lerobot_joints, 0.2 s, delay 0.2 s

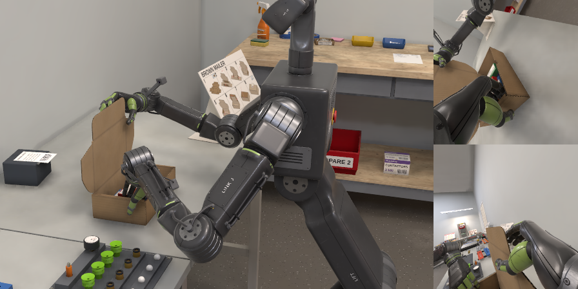R joints 44 12 -6 68 105 -76 -21, 562 -63 1090, -28 91 -31, 71 42 57, 46, tips 15 17 124, 21 77 125, 4 78 125, -13 78 122, -28 80 109. L joints 29 43 -35 115 67 -69 -53, 444 140 902, 38 1 -92, -1 100 1, 25, tips 15 -27 124, 21 -67 126, 4 -66 126, -13 -68 121, -28 -70 110. Torso joints 450. Base. Camera -168 1599 1704, 23 -90 -36, -97 -25 1
{"right_j1.pos": 43.6, "right_j2.pos": 12.4, "right_j3.pos": -6.2, "right_j4.pos": 67.6, "right_j5.pos": 105.1, "right_j6.pos": -76.2, "right_j7.pos": -21.0, "right_grip.pos": 48, "right_thumb_x.pos": 15.2, "right_thumb_y.pos": 16.6, "right_thumb_z.pos": 124.4, "right_index_x.pos": 21.0, "right_index_y.pos": 77.2, "right_index_z.pos": 125.0, "right_middle_x.pos": 3.9, "right_middle_y.pos": 77.8, "right_middle_z.pos": 125.1, "right_ring_x.pos": -12.6, "right_ring_y.pos": 77.7, "right_ring_z.pos": 122.1, "right_little_x.pos": -27.9, "right_little_y.pos": 79.7, "right_little_z.pos": 109.2, "left_j1.pos": 28.8, "left_j2.pos": 43.5, "left_j3.pos": -34.8, "left_j4.pos": 115.4, "left_j5.pos": 66.7, "left_j6.pos": -68.6, "left_j7.pos": -52.8, "left_grip.pos": 26, "left_thumb_x.pos": 15.4, "left_thumb_y.pos": -27.1, "left_thumb_z.pos": 124.3, "left_index_x.pos": 21.0, "left_index_y.pos": -67.2, "left_index_z.pos": 125.7, "left_middle_x.pos": 4.1, "left_middle_y.pos": -66.5, "left_middle_z.pos": 125.8, "left_ring_x.pos": -12.8, "left_ring_y.pos": -67.9, "left_ring_z.pos": 121.3, "left_little_x.pos": -27.7, "left_little_y.pos": -69.8, "left_little_z.pos": 109.6, "t1.pos": 450.1, "forward.pos": 0.0, "left.pos": 0.0, "turn_left.pos": 0.0}

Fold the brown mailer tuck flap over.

{"right_j1.pos": 43.9, "right_j2.pos": 12.5, "right_j3.pos": -6.8, "right_j4.pos": 67.5, "right_j5.pos": 107.2, "right_j6.pos": -76.1, "right_j7.pos": -28.7, "right_grip.pos": 33, "right_thumb_x.pos": 14.8, "right_thumb_y.pos": 23.6, "right_thumb_z.pos": 123.4, "right_index_x.pos": 21.0, "right_index_y.pos": 73.2, "right_index_z.pos": 125.0, "right_middle_x.pos": 4.0, "right_middle_y.pos": 75.1, "right_middle_z.pos": 125.0, "right_ring_x.pos": -12.6, "right_ring_y.pos": 74.5, "right_ring_z.pos": 122.0, "right_little_x.pos": -27.8, "right_little_y.pos": 76.5, "right_little_z.pos": 109.2, "left_j1.pos": 28.9, "left_j2.pos": 43.5, "left_j3.pos": -34.8, "left_j4.pos": 115.5, "left_j5.pos": 66.7, "left_j6.pos": -68.6, "left_j7.pos": -52.8, "left_grip.pos": 9, "left_thumb_x.pos": 15.4, "left_thumb_y.pos": -33.6, "left_thumb_z.pos": 124.3, "left_index_x.pos": 21.0, "left_index_y.pos": -56.6, "left_index_z.pos": 125.7, "left_middle_x.pos": 4.1, "left_middle_y.pos": -55.9, "left_middle_z.pos": 125.8, "left_ring_x.pos": -12.8, "left_ring_y.pos": -60.8, "left_ring_z.pos": 121.3, "left_little_x.pos": -27.7, "left_little_y.pos": -59.8, "left_little_z.pos": 109.6, "t1.pos": 449.8, "forward.pos": 0.0, "left.pos": 0.0, "turn_left.pos": 0.0}
